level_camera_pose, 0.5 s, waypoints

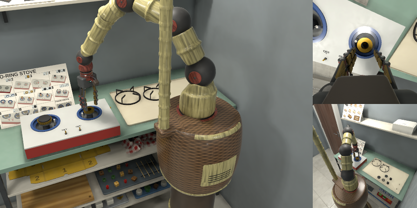R -354 930 1418, -1 100 -1, 68 1 73, 62. Base. Camera 1079, 0 55 84, 100 -1 0
R412732605499600499568501573062 B500500500

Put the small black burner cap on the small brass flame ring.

R457737621501600499569500572062
